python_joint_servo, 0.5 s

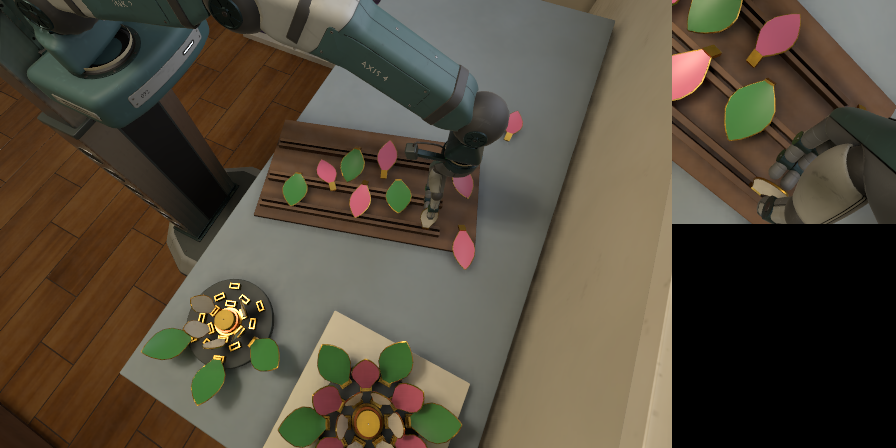R joints -9 74 44 62 -96, 715 70 83, 16 -58 -80, -20 77 -60, 18, tips 15 30 124, 21 64 126, 4 64 126. Torso joints 686. Base. Camera 701 -266 710, -21 32 -92, 89 46 -4
arm.servo_j([-0.160, 1.289, 0.761, 1.089, -1.672])
arm.gripper.move(0.018)
arm.move_thumb(0.015, 0.030, 0.124)
arm.move_index(0.021, 0.064, 0.126)
arm.move_middle(0.004, 0.064, 0.126)
torso.move(0.686)
base.move(0.000, 0.000, 0.000)

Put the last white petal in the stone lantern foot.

arm.servo_j([-0.159, 1.289, 0.764, 1.086, -1.673])
arm.gripper.move(0.008)
arm.move_thumb(0.015, 0.034, 0.125)
arm.move_index(0.021, 0.058, 0.126)
arm.move_middle(0.004, 0.057, 0.125)
